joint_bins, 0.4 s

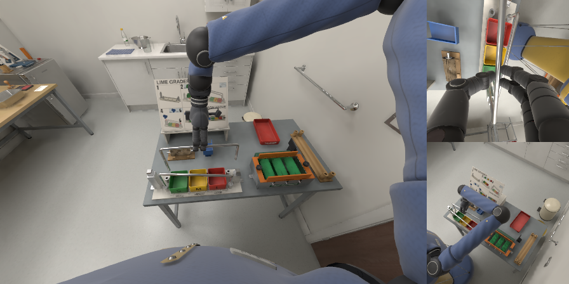R joints 116 13 -106 118 -62 30 0, 522 109 288, -24 6 -97, -93 -30 21, 6, tips 0 -15 176, 15 13 178, -15 13 178. Torso joints 729. Base. Head 6 48. Camera 136 5 744, 67 7 -74, 10 -100 0

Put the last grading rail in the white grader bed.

113 118 122 124 134 111 139 0 128 128 128 128 128 128 128 128 128 128 128 128 128 128 128
